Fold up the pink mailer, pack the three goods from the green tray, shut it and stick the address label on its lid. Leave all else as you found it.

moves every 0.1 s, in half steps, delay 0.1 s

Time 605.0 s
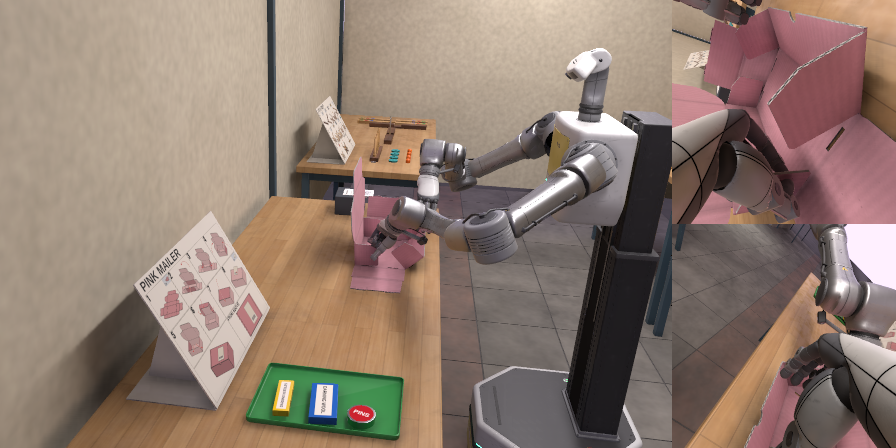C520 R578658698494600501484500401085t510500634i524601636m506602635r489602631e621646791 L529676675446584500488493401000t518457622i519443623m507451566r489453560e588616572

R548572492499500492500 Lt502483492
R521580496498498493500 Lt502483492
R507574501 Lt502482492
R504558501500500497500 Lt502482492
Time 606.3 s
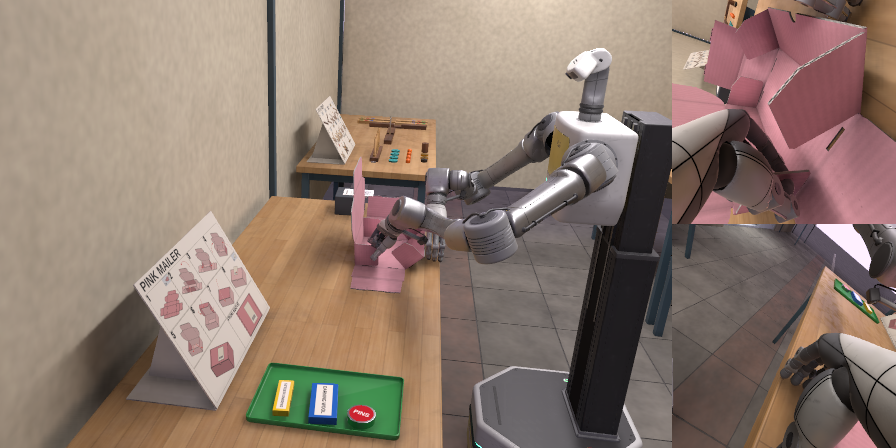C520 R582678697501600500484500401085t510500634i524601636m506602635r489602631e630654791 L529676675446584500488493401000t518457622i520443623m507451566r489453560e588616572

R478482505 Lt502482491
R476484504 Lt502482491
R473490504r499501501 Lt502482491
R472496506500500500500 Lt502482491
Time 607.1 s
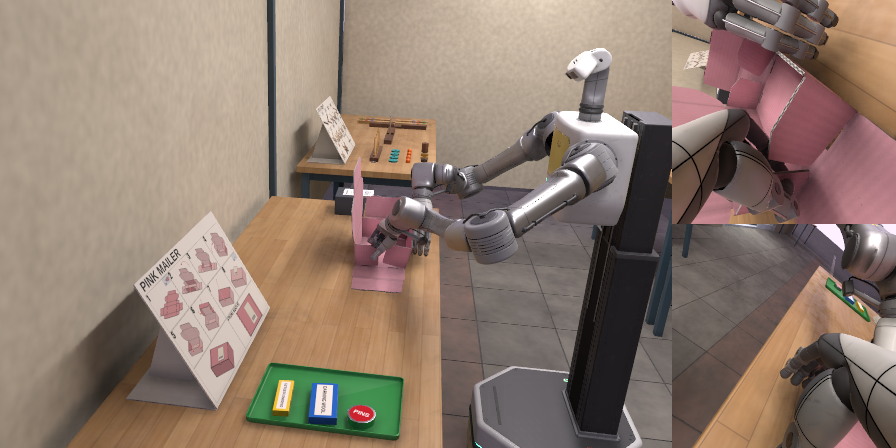C520 R571675699500600500485500401085t510500634i524601636m506602635r490603632e624650790 L529676675445583501488493401000t518457622i520443623m507451566r489453560e589616572

R483500505r498499500 L504506498511502534500t502482491
Rr498499500 L504504498512506536500t502482491
L506504499512508536500t502482491
L506504499511506534500t502482491
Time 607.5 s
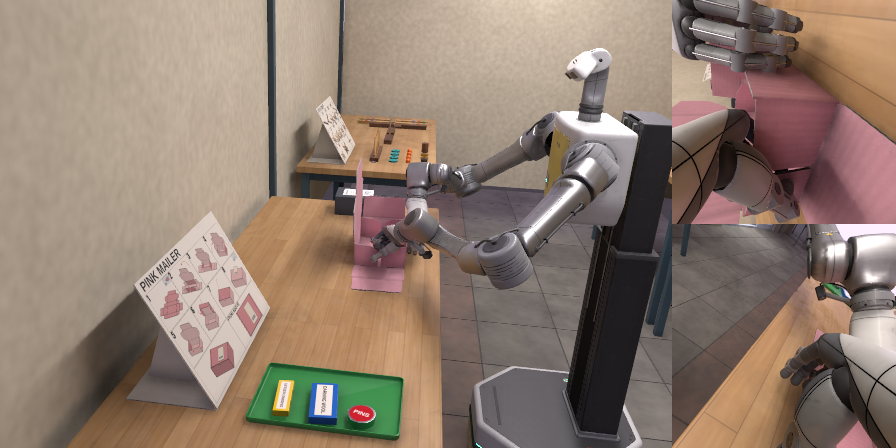C520 R568675700500600500485500401085t510500634i524601636m506602635r488602631e622649790 L528677675425565509486498401000t518457622i520443623m507451567r489453560e600633568

L504506501507504526500t502482491
R506498499 L503510500503502515500t502482491m500500501
R521490496e505506497 L503512500501500508500t502482491
R537478499t500502500m500498500r500498500e512508504 Lt502482491
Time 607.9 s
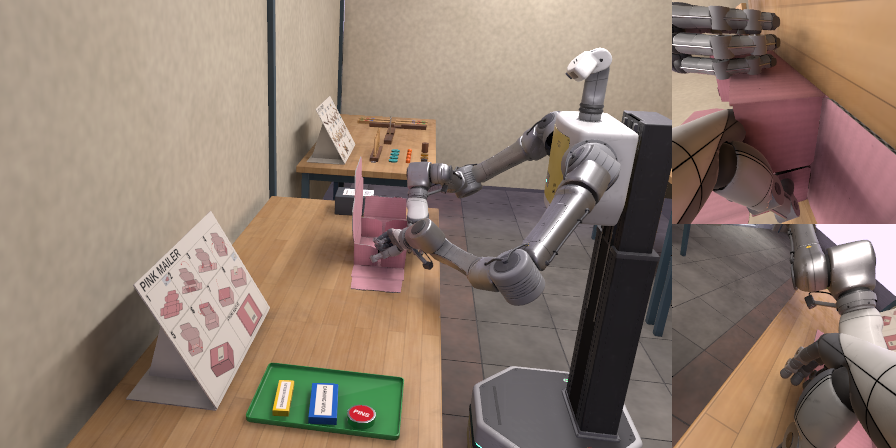C520 R569675699500600500485500401085t510500634i524601636m506602635r488602631e622648790 L528676675419557513485500401000t518457622i520443623m507451567r489453560e605639568

R537472527496500502500t501505500i500497500m500495500r501495500 Lt502483492i503515491
R528470561492500504500t501508500i500493500m500492500r501492500 Lt502483492
R523468586490500502500t502510500i500490500m500490500r501490500 Lt502483492
R526466595490500502500t502510500i500490500m500489500r500490500 Lt502483492
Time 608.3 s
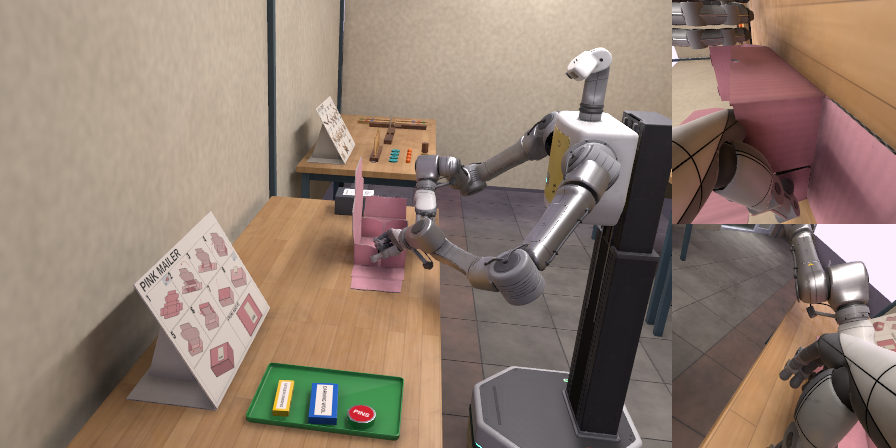C520 R576668710498600495485495401070t512508634i524595636m506593635r488594631e631648800 L528676675419557512485500401000t518457622i520443623m507451567r489453560e605639568

R525466600489498504500t502511500i500490500m500489500r500489500 Lt502483492
R523468598489498504500t501509500i500490500m500495500r500495500 Lt502483492
R519472600487500503500t500503500i500496500m500495500r500495500e572470563 Lt502483492
R514474604487500503500t500502500i500496500e573470556 Lt502483492
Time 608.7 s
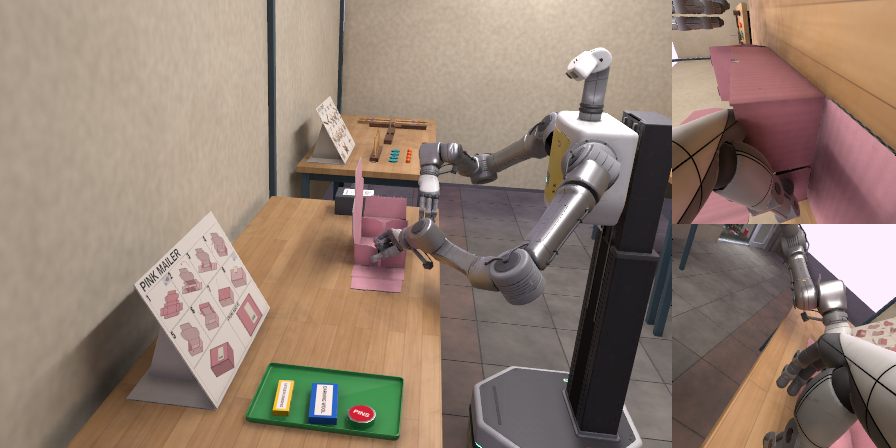C520 R580662728495599488486487402049t513519634i524583636m506584635r488585632e643643813 L528676675419557513485500401000t518457622i520443623m507451567r489453560e605639568

R508480604489498504500t500504499i500496499e568470547 Lt502483492
R500486605490498502500t500499500i500498500 Lt502483492
R493494605490500502500t500500501 Lt502483492
R486498604489500504500t500499501 Lt502483492
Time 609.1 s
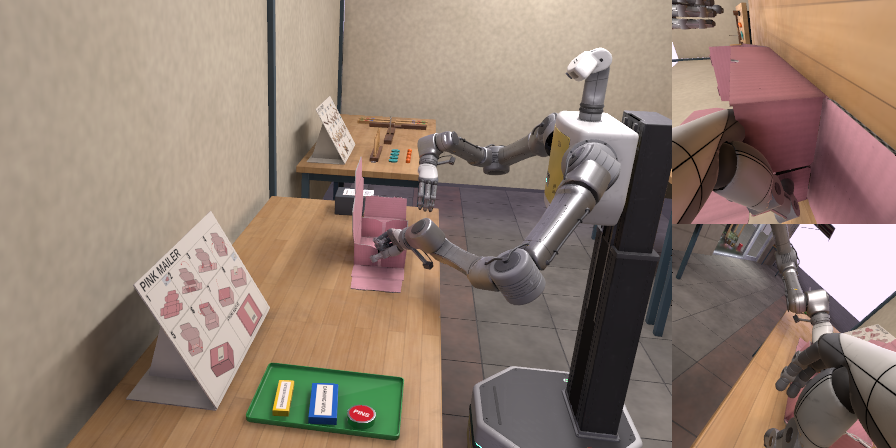C520 R581659750492597479487478403045t514520634i524580636m506581635r488582632e658637824 L528676675419557513485500401000t518457622i520443623m507451567r489453560e605639568

R472504601489500504500t500501500 Lt502483492
R457508594489500504500 Lt502483492
R437516572489500504500 Lt502483492
R419520550490500502500 Lt502483492
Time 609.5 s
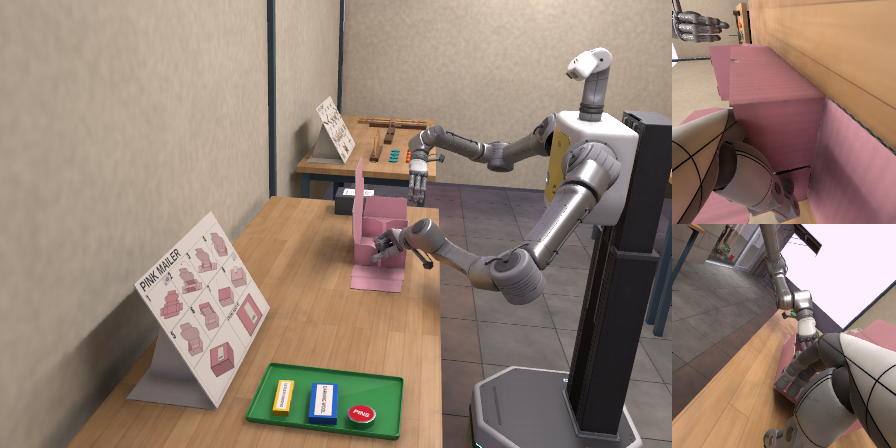C520 R572660772488594469488467406045t514520634i524581636m506581635r488582632e661635826 L528676675419557512485500401000t518457622i520443623m507451567r489453560e605639568

R410522525492500504500 Lt502483492
R411522508495500503500 Lt502483492
R423518500 Lt502483492
R440514495502500501500 Lt502483492
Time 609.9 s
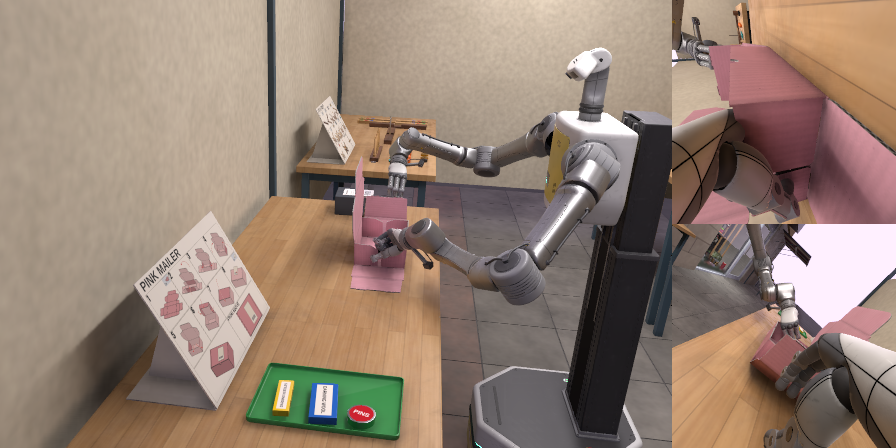C520 R554665776487592463489462408045t514520634i524581636m506581635r488582632e646637818 L528676675419557513485500401000t518457622i520443623m507451567r489453560e605639568

R465506495 Lt502483492
Lt502483492
Lt502483492
Lt502483492
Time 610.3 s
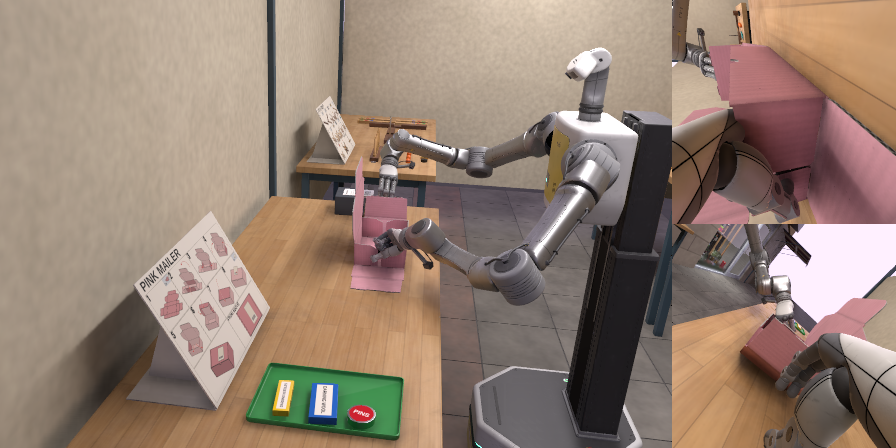C520 R549666775487592464489463408045t514520634i524581636m506581635r488582632e641637816 L528676675419557512485500401000t518457622i520443623m507451567r489453560e605639568

Lt502483492
Lt502483492
R500498497 Lt502483492
Lt502483492
R500498497 Lt502483492
Lt502483492
Lt502483492
Lt502483492
R495496481493498502500 Lt503478489i504520487
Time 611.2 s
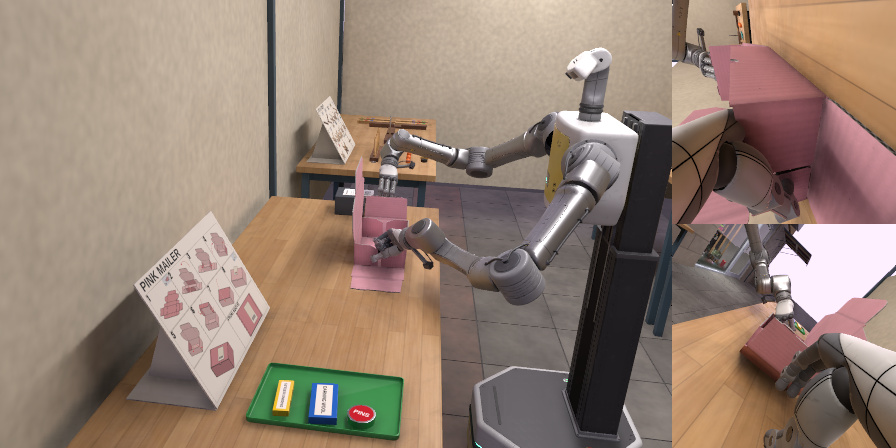C520 R549666775486592464489463408045t514520634i524581636m506581635r488582632e641637816 L528676675419557512485500401000t518457622i520443623m507451567r489453560e605639568

R485492452482496503500 Lt503476488i504521486
R479482427473494504500 Lt503475487i505522485
R481468418471496505500 Lt503475487i505522485
R487460415476498504500 Lt503475487
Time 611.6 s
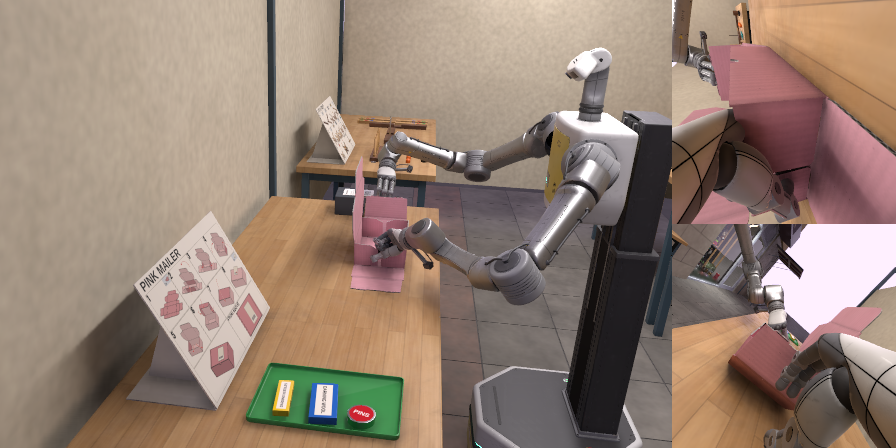C520 R546664766486587454492452412045t514520634i524581636m506581635r488582632e638640812 L528676675419557513485500401000t518456622i520443623m507451567r489453560e605639568

R489462412 Lt503475487
R489474409497500500500e476508476 Lt503475487
R489486406e473508473 Lt503475487
R491502413501500498500e475512470 Lt503476487
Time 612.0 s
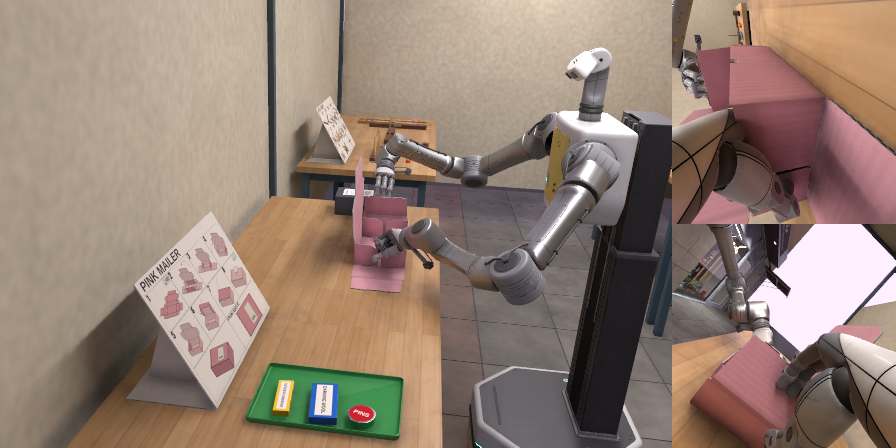C520 R543657747485582445494443418044t514520634i524581636m506581635r488582632e633644806 L528676675419557512485500401000t518456622i520443623m507451567r489453560e605639568

R493520423506502499500e480512471 Lt503476487
R497530441516502500500t500502500i500498500m500499500r500498500e482504481 Lt503475487
R499532463527502499500t500506499i500496499m500498499 Lt503475487
R499532482534504496500t501513498i500492498m500496499r500496500 Lt503475487
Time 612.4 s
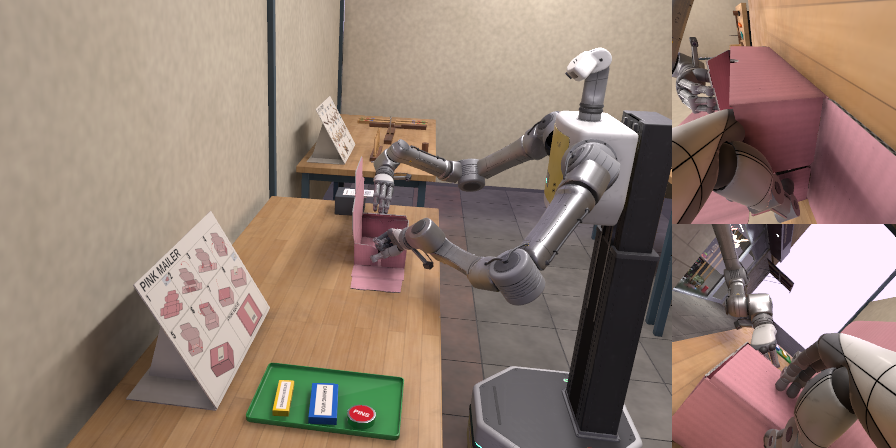C520 R541660731486585449493448415044t514521634i524580636m506581635r488582632e629645801 L528676675419557513485500401000t518456622i520443623m507451567r489453560e605639568

R500534490538504495500t501512498r500493500 Lt503475487
R500538490538504495500t500506499i500497499m500499500 Lt503475487
R500540490538502495500t500504499i500498500 Lt503475487
R501540493538502495500t500504500i500501501 Lt503475487
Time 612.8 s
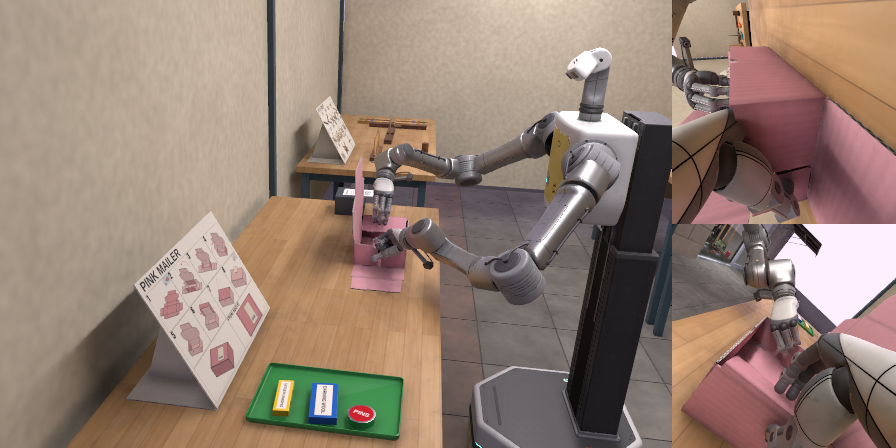C520 R541669729488597477488476404035t514525633i524575634m506577634r488574632e624640801 L528676675419557512485500401000t518456622i520443623m507451567r489453560e605639568

R499536494539504496500t500505500i500500501 Lt503475487
R502532494539504496500t500507499i500497500m500499500r500499500 Lt503475487
R502526494538504495500t500508499i500494499m500497500r500498500 Lt503476487
R501518498t500509499i500494499 Lt503476487
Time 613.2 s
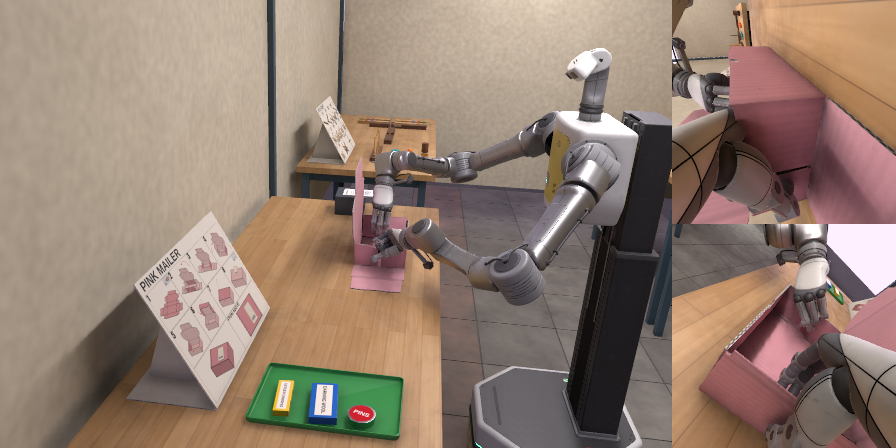C520 R541675729491600502486500401035t515526634i525576635m506578635r488573631e619637798 L528676675419557512485500401000t518456622i520443623m507451567r489453560e605639568

R502510504492498501500t500510498i500494499m500497500r500498500 Lt503475487
R503506513471496505500t500513497 Lt503475487
R503506515462496505500t500514497i499494499m500497500r500498500 Lt503475487
R504506514462496505500t500513497i499492498m500497499r500497499 Lt503475487
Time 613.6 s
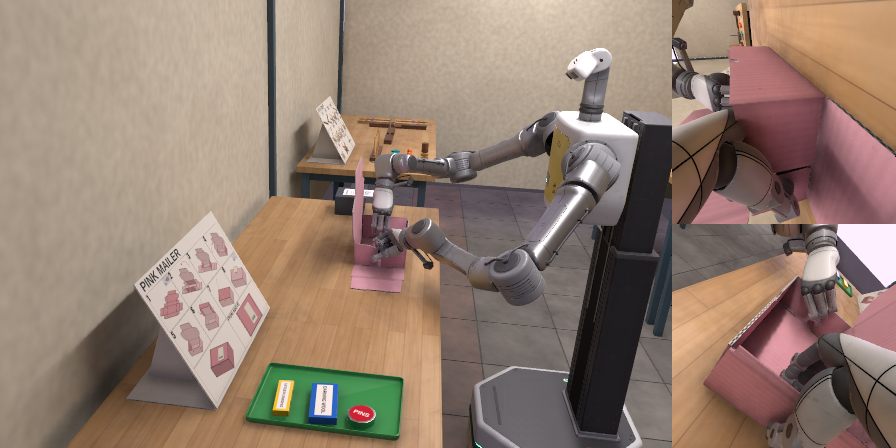C520 R541677730491600501486500401029t515528633i525573635m506574635r488571632e620638799 L528676675419557512485500401000t518456622i520443623m507451567r489453560e605639568

R503504513462498505500t500512497i499490498m500496499r500496499 Lt503475487
R503504513463498504500t500513497i499489498m500496499r500495499 Lt503475487
R503504513466498504500t499513497i499489497m500496499 Lt503475487
R502504507483498502500t499514497i499488497m500495499r500495498 Lt501487494i502512493
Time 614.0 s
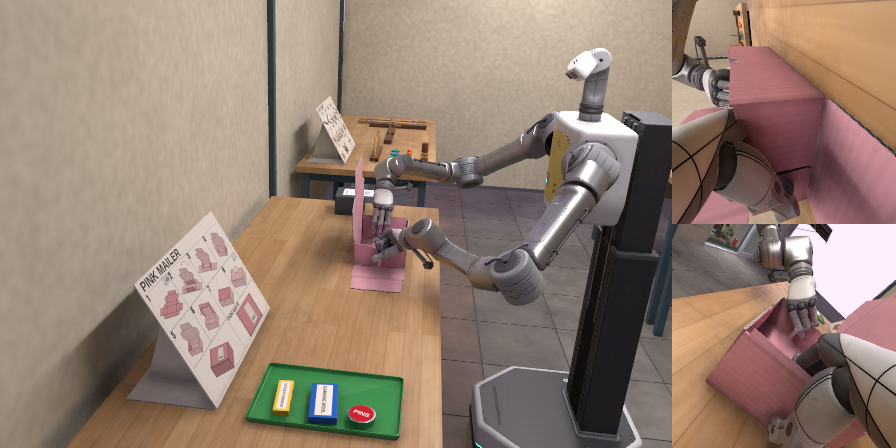C520 R541678731488596474489473404024t516532632i525572635m506572634r488571632e627644801 L528676675419557512485500401000t518456622i520443623m507451567r489453560e605639568

R502502501511500499500t499514496i499487496m500494498r500494498 Lt500501500i500501500
R501500496529502495500t499514496i499486496 Li499499500
R501500493536504493500t499515495i498486496m500494498
R501500493538504495500t499517495r500496499 L503494497t500500499i499499500
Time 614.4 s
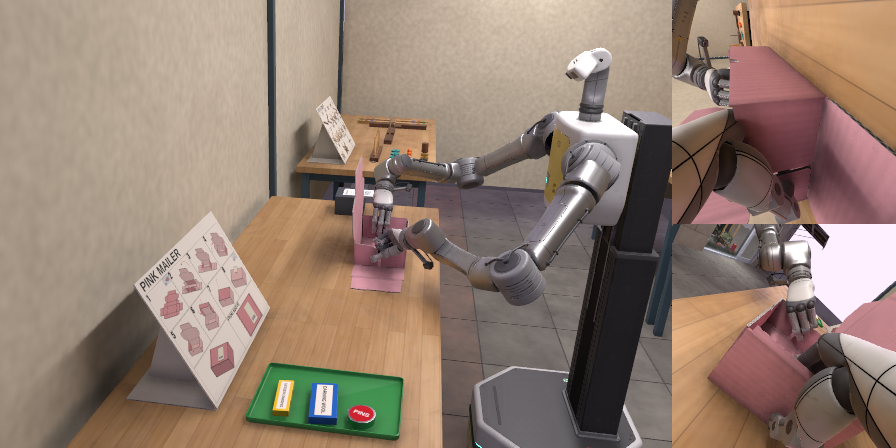C520 R541678732488597478489476403018t516535632i525569635m506569634r488568631e627643801 L528676675419557512485500401000t518458623i521442624m507451568r489453560e606639568

R501500493537504496500t499518494 L503462497i499499500
R502498494528504497500t499520494i499489497m500497500r500497499 L501432498t500504500i499495500
R503498497514502498500t499520493i499488497m500497500 L500418500t498509500i498490499m500501505r500502505
Rt499522492i499487496m500496500 L512430517502502501500t500501500i500504500m500502512r500503511
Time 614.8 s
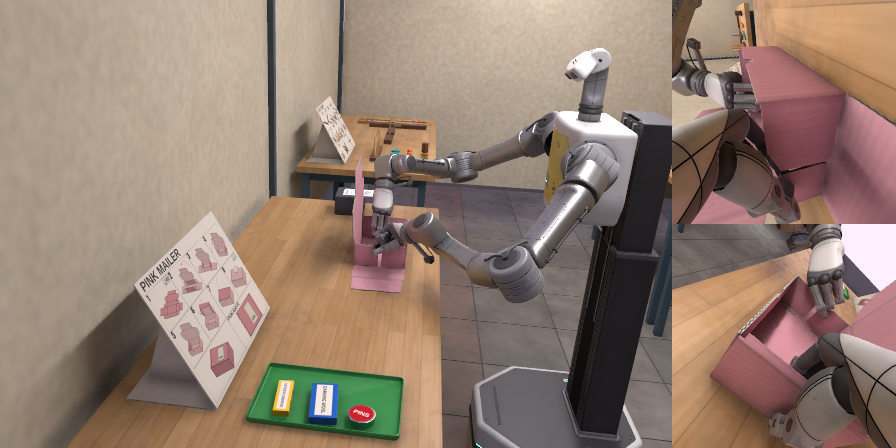C520 R541678731492600503486502401012t517537632i524565634m506566633r488565630e621637800 L528669675418556513485500401000t518460622i519440624m507451568r489453560e604635566

Rt498523491i498486495m500494499r501498500 L530452542502504494500t500499500i500504501
Rt498524490i498485494m500494498 L544468566503504490500t500499500i500504500
Rt498524490i498484494m500493498r500497500 L553474581503506487500t500502500i501503500
Rt498525489i498483494r500497499 L555480591504506485500t500499500i500502500
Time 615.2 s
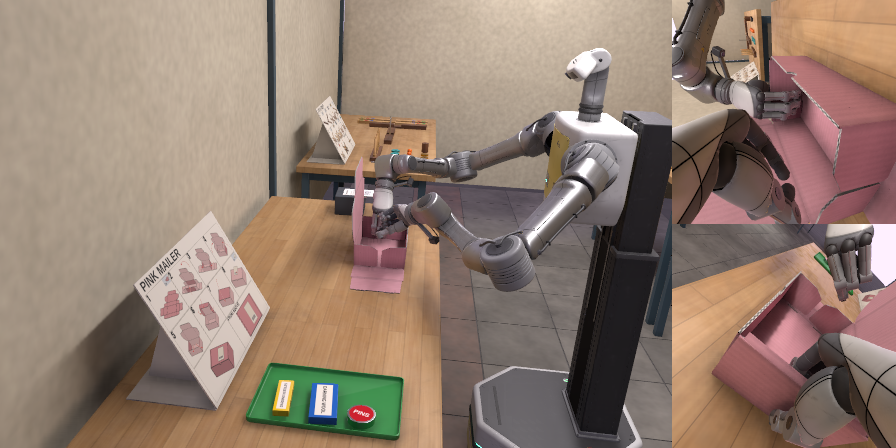C520 R541678731492600505486503401007t517540632i524563634m507564634r489564630e620637799 L534658683420558515483502401000t518462622i519440624m507454579r489456571e598630569

Rt498526489m499493498r500496499 L551488595504508485500t501489497i502510495m499499499r500500498
Rt498527488i498482493m499493497r500496499 L547498597505508484500t500499500i500502500m499500501r501500500
Rt498528487i498482492m499492497 L543502599505506484500t500498501i500501501r500500501
Rt498528487i497481492 L540506597504506485500t500497501m500500501r500500501
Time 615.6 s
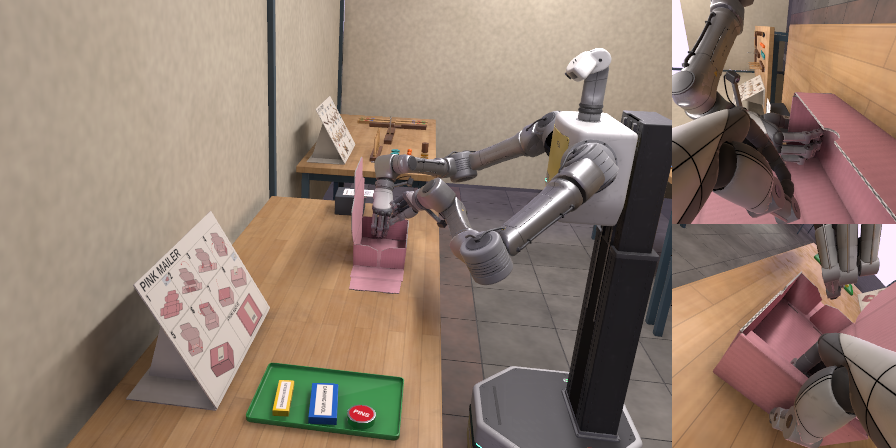C520 R541678731492600505486503401004t517542632i525561635m506562634r489562630e620637799 L544656703428566521478507403000t518458621i520445622m507453579r489456570e590634584

Rt498528487m500492497r500496499 L539508595504508485500i500501500
Rt497529487 L535508584503506487500t500497499i500504498
Rt497529487 L532508569t500494497i501507496m500500496r500500497
Rt497529487r500496499 L522504546501502498500t500497499i501504498
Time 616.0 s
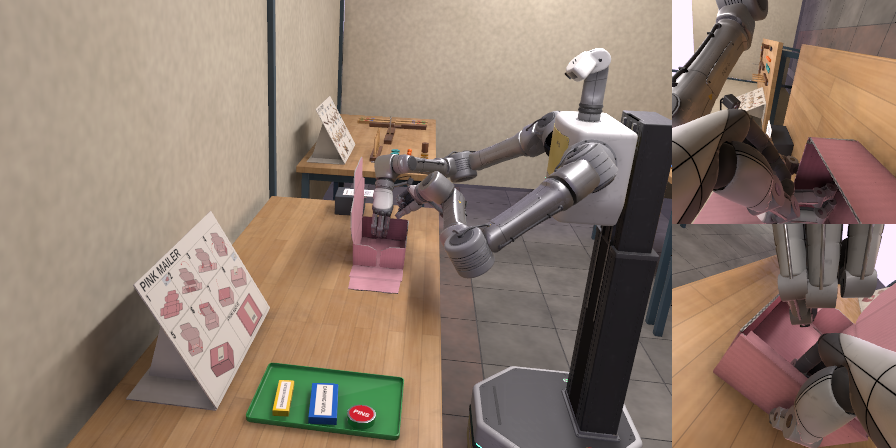C520 R541678732492600504486503401004t517541633i524561635m507561634r489561630e620637799 L553658723436573525476512404000t518457623i519444624m507453580r489456571e584638601

Rt497529486 L511500519t500497499r500500497
Rt496529486 Lm500500497r500500497
Rt496529486
Rt496529486r500496499 Lt500498499r500499498
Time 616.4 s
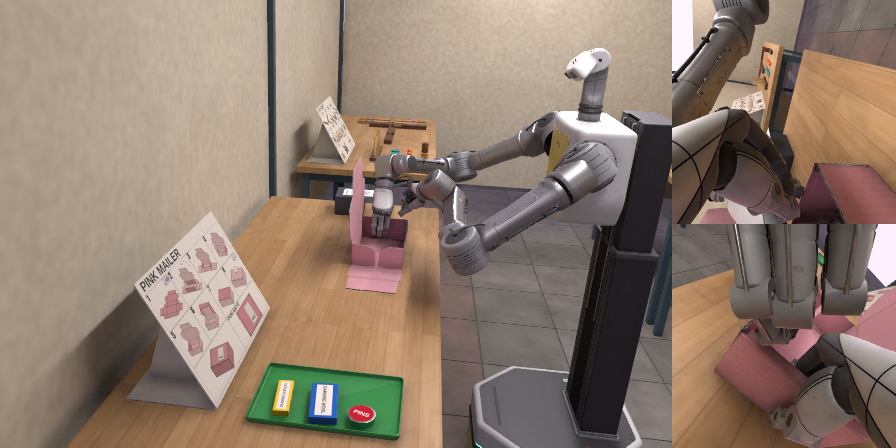C520 R541678732492600504486503401004t517542633i524561635m507561634r489561631e620637799 L555659729437573526475513404000t518457622i520445624m507453576r489456567e584640607

Rt495529486 Li500502499
Rt495528486
R503498500t495528486r500495498 L503498497
Rt494528486
Rt494528486
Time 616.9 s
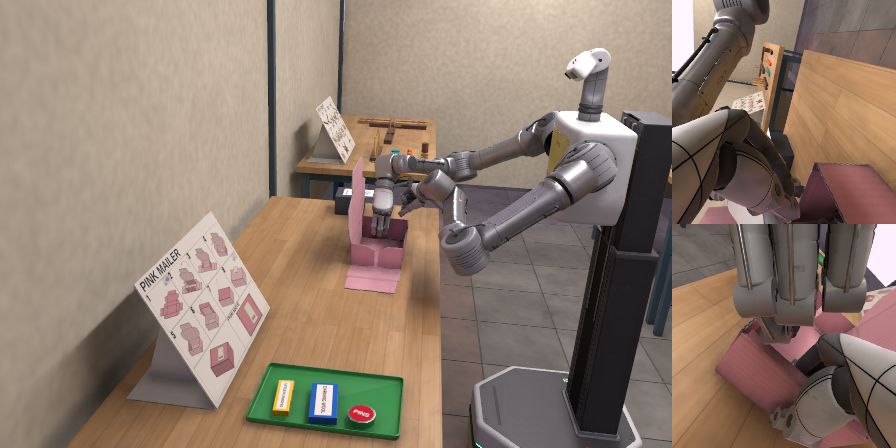C520 R541678732492600504486503401004t517541633i524561635m507561634r489560631e620637799 L555659729437573526475513404000t518457622i520445624m507453574r489455565e584640607

Rt494528486 L501500498
Rt493528486
Rt492526488i498483493m499494497r500496499 L501500498
Rt491522490i499486494m499495497r500497499 L502508494500506500500
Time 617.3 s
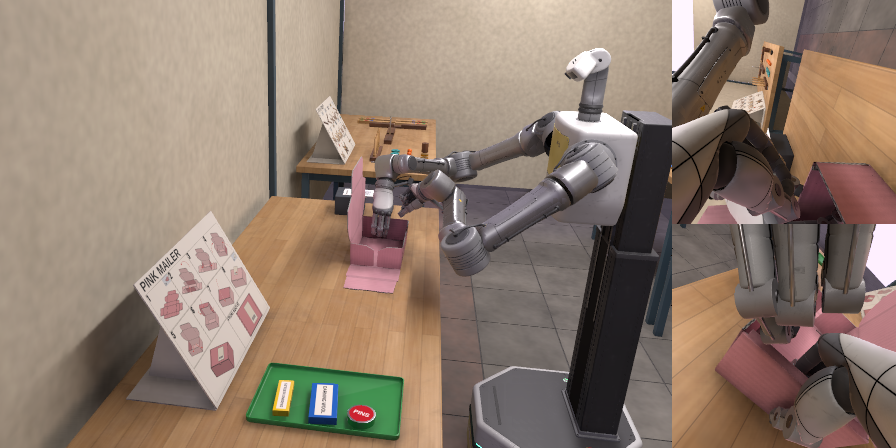C520 R541678732492600504486503401004t517541632i523561635m507561634r489560631e620637799 L555659729437573526475513404000t518457622i520445624m507453574r489455565e584640607

Rt491519492i499487495m500496498 L500518490500512500500
Rt492517493i499488495 L499522492500510500500
Rt492516494i499490496m500497499r500498499 L499522494
R503500497504500498500t493515495m500498499 L501520498506506499500
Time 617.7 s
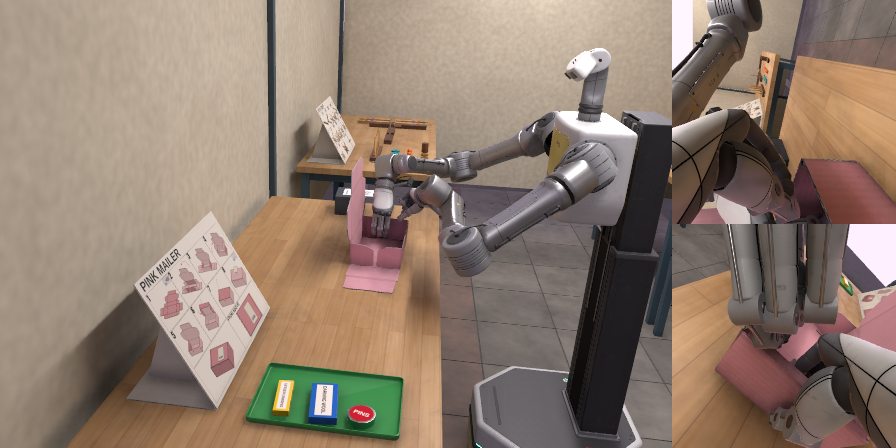C520 R541678732492600504486503401004t517540633i524561635m507561634r489560631e620637799 L555663728439573530469513406000t518457622i520445624m507453574r489455565e584639604

R503502497508500499500t493514495i499491497 L501522496513512497500
R503506497511500499500t493514495i499492497r500499500 L499528494517516495500t500498499
R501508496513500497500t493514495 L499532494518516494500i500501500
R501510496514500496500t493513495 L499536494518518494500
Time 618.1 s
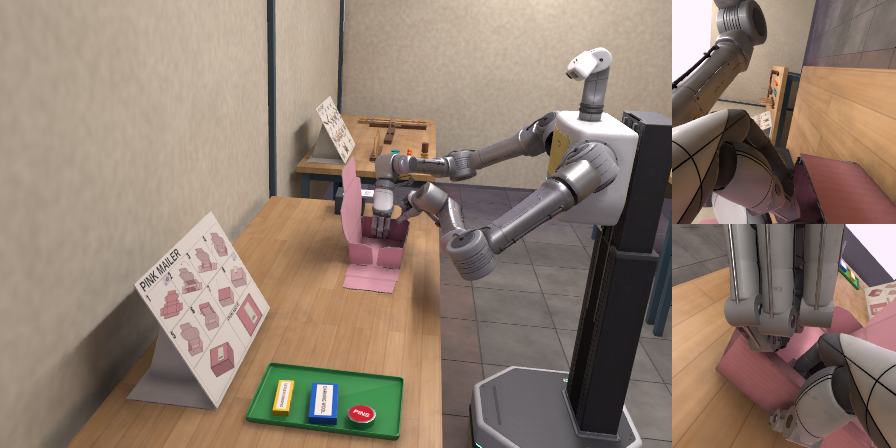C520 R541679732492599511486509401005t517540633i525561635m507561634r488560631e619636799 L555663728443570543461523411000t518458622i520445622m507453574r489455565e586639600

R501512496514500496500t493514495 L499540494518520494500t500499499
R501514498513498497500t493514495i499493498m500499500 L499544494518518494500
R501514498510498498500t494515495i499494498r500499500 L501544496516518493500
R500512500507500498500t494516494i499495498m500501500 L498540499517518495500
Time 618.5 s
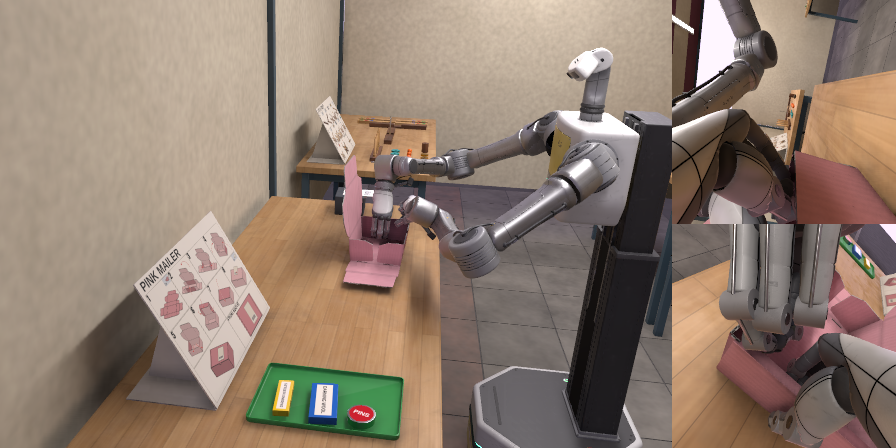C520 R542680731494598520486519403006t516537634i525559634m507560634r489559631e615634796 L555667727453564560451537421000t518458621i520445622m507453574r489455565e585635594

Rt502517495i498494498m500499500 L496522502517518495500t501496499i501503499
R502510501t502517495r500499500 L496520502510510498500t502491498i502507497m500499499r500500499
Rt501517495 L498516506t502488496i502510495m500499498r500499498
R502502504496500499500t501517494 L501500508496498502500m500500497r500499497
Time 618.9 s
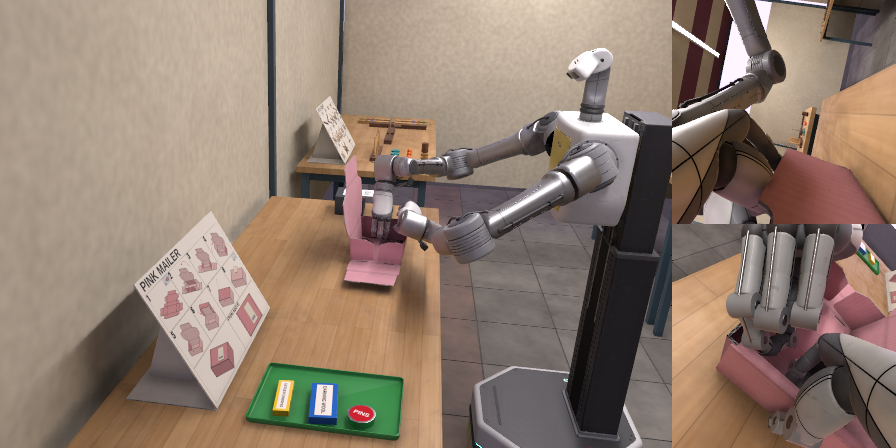C520 R542680731495597522486521403006t516537634i524559634m507560634r489558631e615634795 L555667726461558571445547431000t519457622i521446622m507452573r489455564e581625593

R502496504492500501500t501513496i499496499 L504480511490494502500m500500497r500499497
R502492504487498503500t500504499i500498499 L505458509483486505500m500500497r500499497
R503490503485498506500t500499500i500499500m500500499r500501500 L506444502478482508500t501489496m500499498
R504490501489500504500i500500499m500501500 L505458497485486506500t501489496m500499498
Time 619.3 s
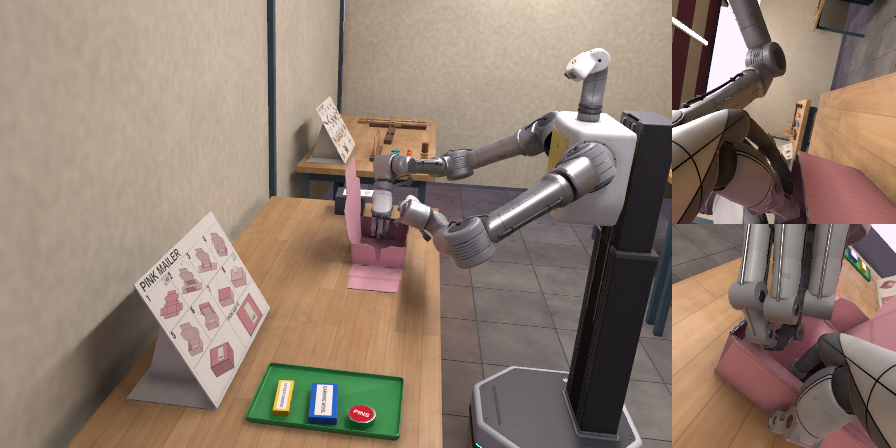C520 R541679732494599515486514402007t516537634i524560634m507560634r488559631e616635797 L554662728456564563449540424000t519456622i521446623m507452569r489454561e582628593

Rt500499500r500501500 Lt501489495i501510494
Rt500499500i500501500m500502501 Lt501489495
R501500498t500497500i500503500m500503500r500503500 Lt501489495
Rt499494499i500509500m500508500r500508500 Lt501489496
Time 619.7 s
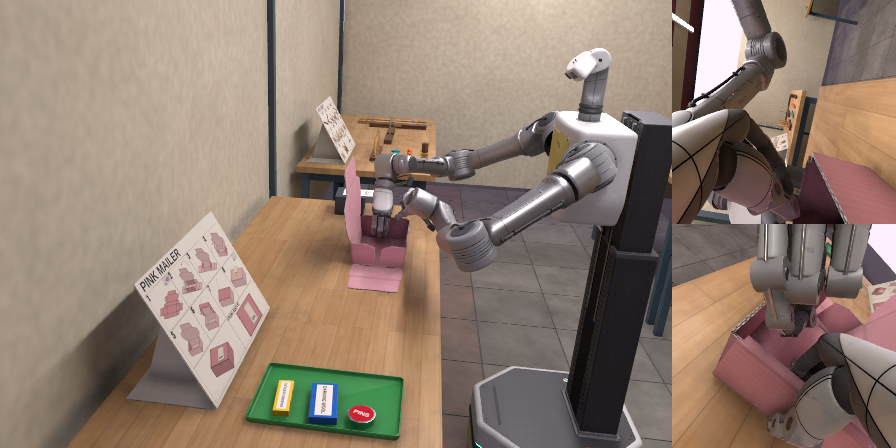C520 R541678732493599511486510402011t516534634i524562634m507562634r488560631e618635798 L554659727452566558451535420000t519457622i520446623m507452568r489453561e583630593

Rt498490499i500514500m500512500r500509499 Lt501495498i501505498m500499498r500499498
Rt499491500i500514501m500510501r500510500 Lt500499499i500501499m500499499r500500499
Rt499496500r500509500 Li500500499m500501502r500501502
Rt500501501i500501501r500507501 Lm500501505r500502504
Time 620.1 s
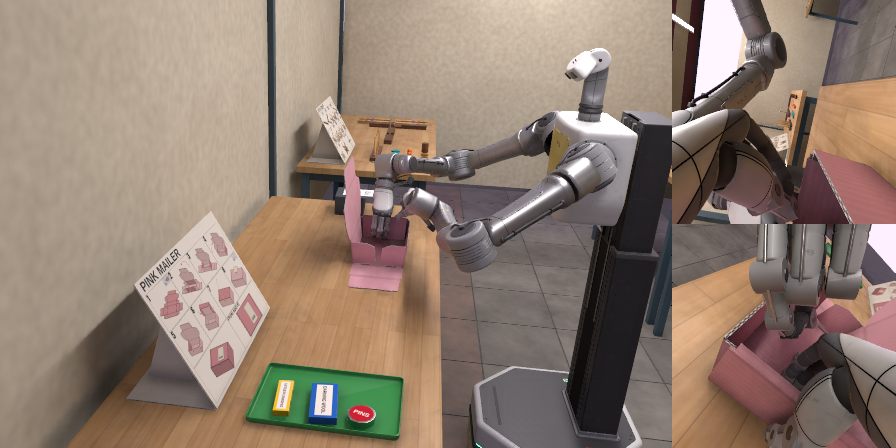C520 R542678731493599511486510402036t514524634i524578635m507574635r488573631e618635798 L555659727452565558451535420000t518458622i520445623m507451567r489454560e583631593

Ri501500500r500501500 Lm500501505r500501504
R502500501493502502500t501506500i500497500r500495500 L503498505494494501500r500501503
R501498506482504503500t501507500i500495500 L505498509485484503500m500500502
R502498510476504504500r500495500 L506496515481480505500
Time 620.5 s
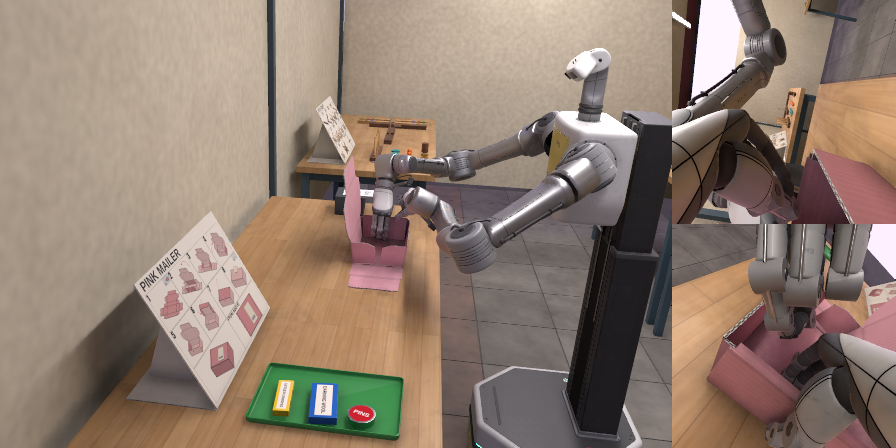C520 R541678731492600506485504401031t515528634i525576636m507575635r488572631e620637799 L555659728449568552455531416000t518457622i520444623m507452572r489455564e584634595

R504500511479500504500t500500499i500495500r501500500 L506496518481478505500m500500501
R502502510482498503500t500508498i500496499m500498500r500498499 L506496515479476504500m500500501
R502500510482498503500t502521493i499489497m499494498r500496499 L506498515479476504500
R504500508486500502500t504534487i498483494m499490497 L504496511485482503500
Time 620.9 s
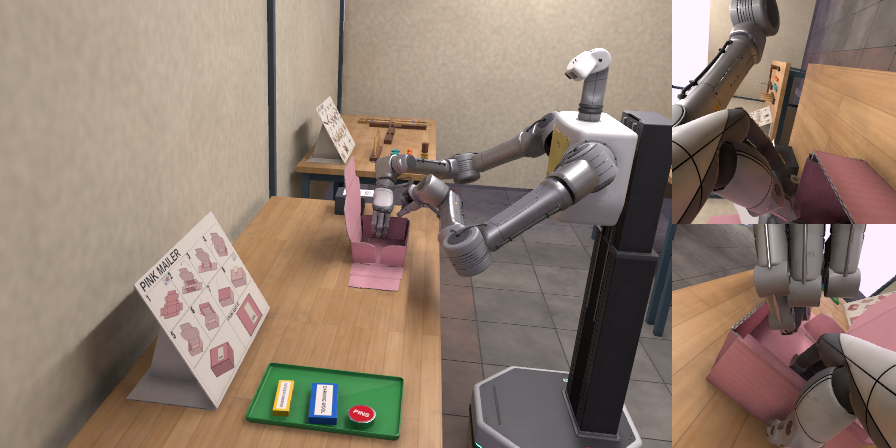C520 R541678733490599492485491402025t515531634i525572635m507574635r489570631e624639801 L555659730441573535468518407000t518457622i520444623m507453573r489455565e584638602

R503498505t503530487i498482494r500495499 L503498505493492502500r500500501
R501496498503500500500t501525489i498480493m500491497r500493498
R501496496514502498500t500520491m500492497r500493498 L503498497
R501498493522502498500t500521491i498481493m500492497
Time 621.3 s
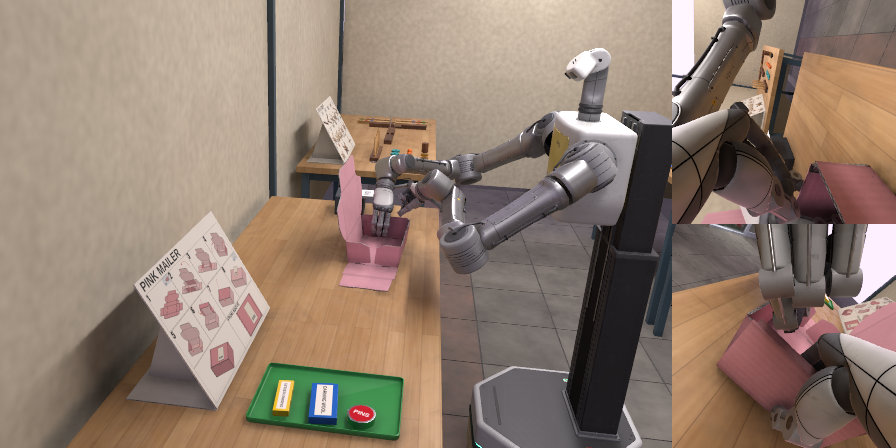C520 R542678734490599492485490402008t518543631i525567634m506567633r489565630e625640802 L555659731438573528473513405000t518457622i520444623m507453573r489455566e583639608

R501498493524502496500t500522491i498482493m500493498r500495499 Li500502500
R502496494518502497500t500523490i498482493
Rt500525489
Rt500525489i497482493m500494498r500496499 Li501503499
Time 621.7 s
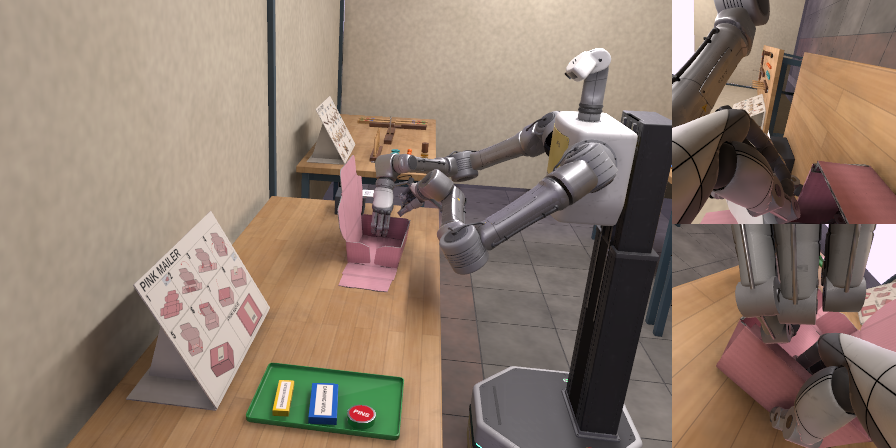C520 R542678734492600505484503401006t517542632i525565634m506565633r489563630e621637801 L555659731438573528473513405000t518457622i520444623m507453573r489455566e583639608

Rt500525489m500494498
Rt499525489m500493498r500496499
Rt498521492i499485495m499495499 L501504493500504500500
Rt497517494i499487496m499496499 L498512483500512500500
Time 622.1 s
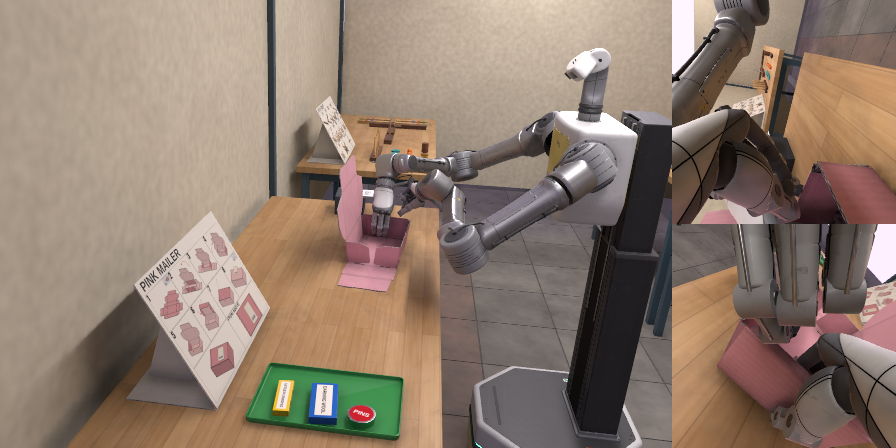C520 R542678734492600505484503401006t517543632i524565634m507564634r489563630e621637801 L555659731438573528472513405000t518458622i520445623m507452573r489455566e583639608

R501498498t497515494i499488496m500497499 L498516483500512500500i500502499
Rt496513495i498489496r500497499 L499520489
R501500498503500500500t496512495i499490497m500498499r500498499 L501522496503506500500
R501502498507500498500t495512496i499491497 L503522497508510499500
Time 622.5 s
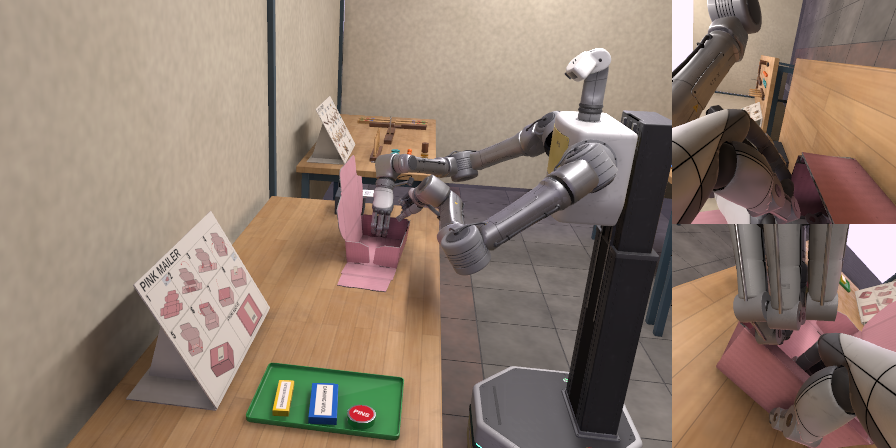C520 R542679734492600505483504401008t517541633i525565635m507564634r489562630e621637801 L554663728440573533465514407000t518458622i520445623m507452573r489455566e584638603

R501502496510500498500t495512496 L501522496514512496500
R501504496513500497500t495512496 L501528493518516494500
R500506497514500498500t495513495r500499500 L501532493518518494500
R500508497514500498500t495513496 L501536493518520494500
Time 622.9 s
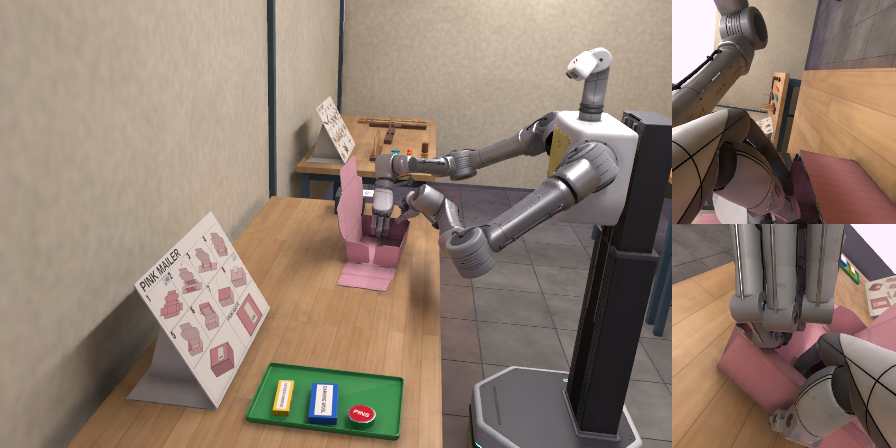C520 R542679733494599512483511402008t517540633i525564634m506564633r489562630e619636799 L554664728445569547457525413000t518458622i520445622m507452573r489455566e585637599

R501508498510500498500t494513495i499493498m500499500 L500536497512514494500
Rt494514495r500501501 L499524502507506498500
R501506498501498498500t495515495i499496499m500499500 Li500501500
Rt495514495 Lt501493498i501505498
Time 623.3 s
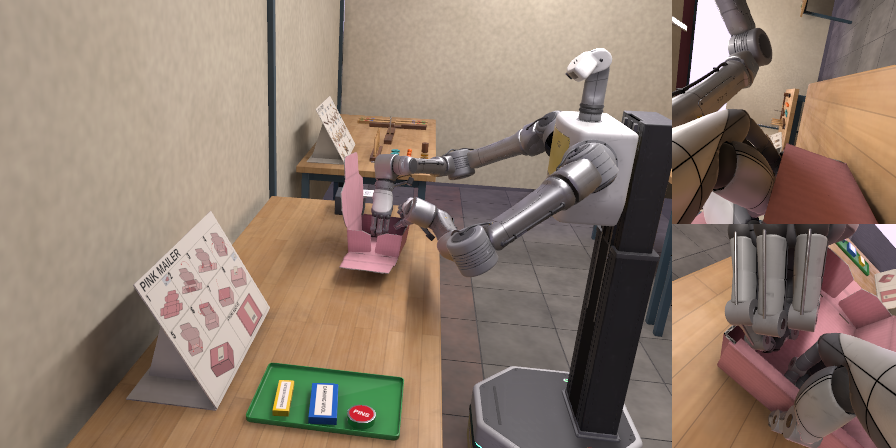C520 R541679734495598518483517403007t517539634i524562634m506563633r489562631e617634798 L554667728451566557451533419000t518458622i520446622m507452573r489455566e585634595

Rt495514495r500499500 Lt502488496i502509495m500500499r500500498
R502504501497500500500t494514495i500496499 L502496504493496502500m500500497r500499497
R502502501492500501500t494514495 L503478503487490503500
R503500503486500504500t494514495r500499500 L506462505482484506500t502488496m500500497r500499497
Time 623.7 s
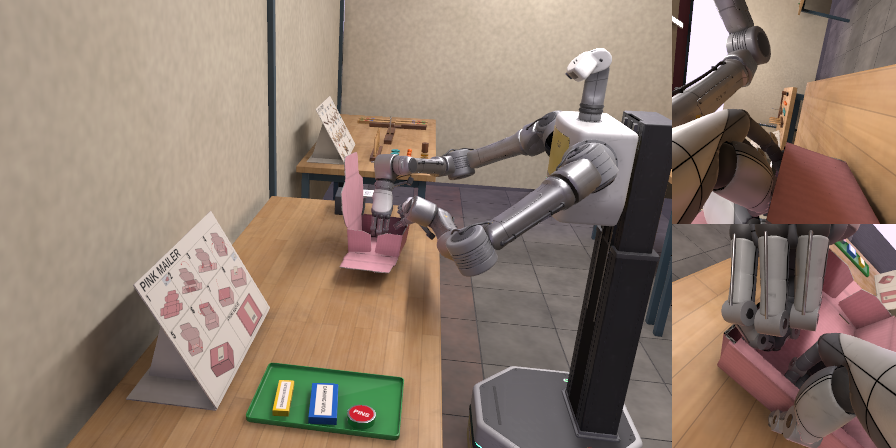C520 R541679734495599515484514402007t517539634i524562634m506562633r489561631e618635798 L554666727450569553453529417000t518457622i523447622m507452571r489454563e584635596

R503498503481500505500t494514495 L508458506478478505500t501488496i499509495m500499498
R505498504483500505500t494512496r500498499 L507468508478478505500t501488496m500499498r500499498
R503498503487500503500t494512496m500498499 L505480509478480505500t501489495
Rt494511496i499494498m500497499r500497499 L504488508483484505500t501489495i499510494
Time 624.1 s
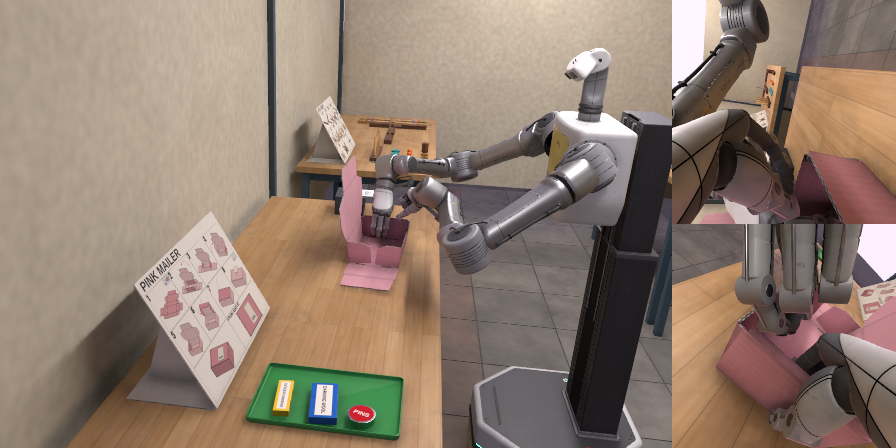C520 R542679734492600505483503401006t517541633i525564635m506563634r489562631e621637800 L555660728442573536464516408000t519456622i522446623m507451568r489454561e583636601

Rt494511496 Lt501489495
Rt494511496 Lt501488496i498510494
Rt494511496 Lt500495498i494502498m500499497r500499498
Rt494511496 Lt500499500i494499500m500500499r499500500
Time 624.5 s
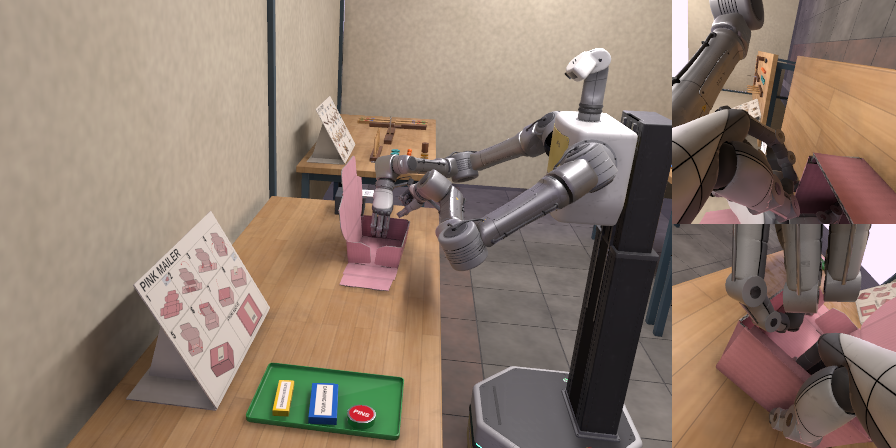C520 R541679734492600503484502401006t517541633i525564635m506563634r488562631e622637801 L555659729439574528469510406000t519456622i525447623m507451568r489453560e582635605

Rt494511496 Lt500499499i497500499m500501503r500502503
Rt494511496m500497498 Lm500501505r500502504
Rt494511496r500497499 L503498500502502501500t500499499i500500499m500500502r500501504
Rt494511496 L503496500506506499500t500503500i500495500m500501506r500501505
